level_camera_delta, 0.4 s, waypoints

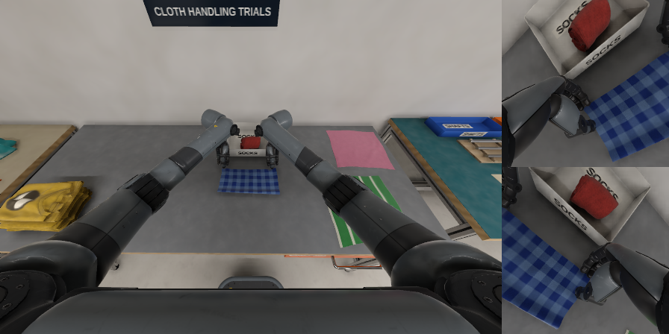R 95 606 489, 3 80 -60, -3 60 80, 30, tips 17 24 123, 26 70 124, 6 70 125, -15 70 121. L -123 606 494, 1 81 -59, 0 -59 -81, 30, tips 17 -23 124, 26 -70 125, 6 -70 125, -15 -70 121. Base. Head 0 52. Camera 1461, 0 79 62, 100 0 0

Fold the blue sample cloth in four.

R500481510521499502500t500500500i500500500m500500500r500500500 L498481510522500501501t500501500i500499500m500500500r500500500 B500500500 E500500
